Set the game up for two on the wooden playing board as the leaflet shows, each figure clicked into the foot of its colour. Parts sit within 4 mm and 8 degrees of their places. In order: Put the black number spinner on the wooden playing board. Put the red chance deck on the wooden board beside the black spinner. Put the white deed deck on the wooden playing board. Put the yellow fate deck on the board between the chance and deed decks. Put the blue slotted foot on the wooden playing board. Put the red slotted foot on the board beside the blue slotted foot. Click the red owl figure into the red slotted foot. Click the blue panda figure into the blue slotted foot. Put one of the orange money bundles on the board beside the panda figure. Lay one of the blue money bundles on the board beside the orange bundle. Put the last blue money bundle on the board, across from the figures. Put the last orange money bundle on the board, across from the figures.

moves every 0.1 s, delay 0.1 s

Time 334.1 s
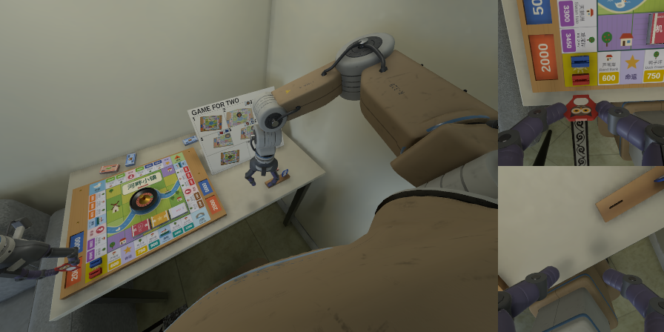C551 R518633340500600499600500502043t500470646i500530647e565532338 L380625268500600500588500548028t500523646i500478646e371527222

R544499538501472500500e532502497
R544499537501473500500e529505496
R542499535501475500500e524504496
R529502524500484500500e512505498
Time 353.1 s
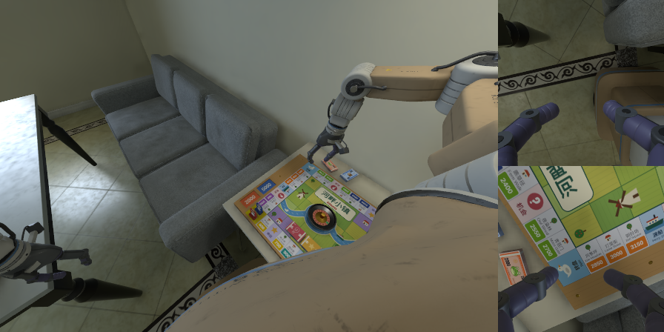C551 R577625362499600500400499500044t500469646i500530647e607536322 L380633268500600500587500549043t500530646i500470647e370535223

R546500530501548499500
R542508528501547499500
R537519525501547499500
R525535517501547499500
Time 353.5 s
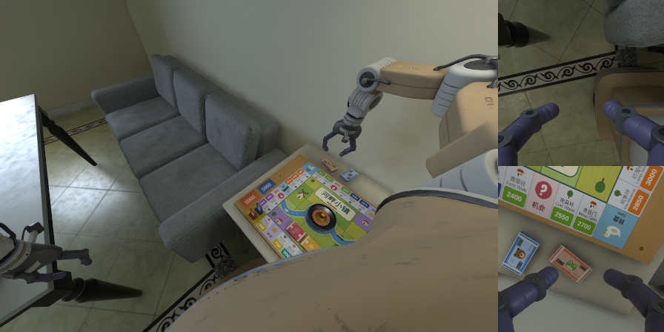C551 R596628374499600500423499564044t500469646i500530647e602539325 L380633268500600500587500549043t500530646i500470647e370535223

R513545509501544499500
R503540502501528499500
R499528499
R498513498501501500500
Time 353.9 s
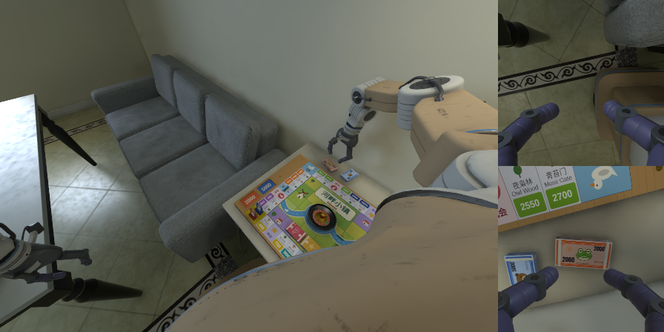C551 R602644378500600500465500594044t500469646i500530647e594550329 L380633268500600500587500549043t500530646i500470647e370535223

hold
hold
hold
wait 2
R499498498
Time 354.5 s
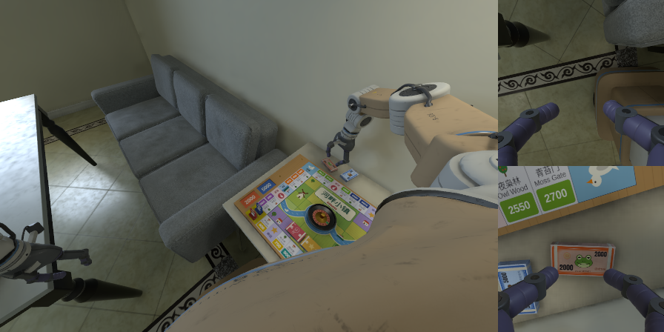C551 R602647378500600501464499593044t500469646i500530647e594551329 L380633268500600500587500549043t500530646i500470647e370535223

R498497498
hold
hold
R499498497
hold
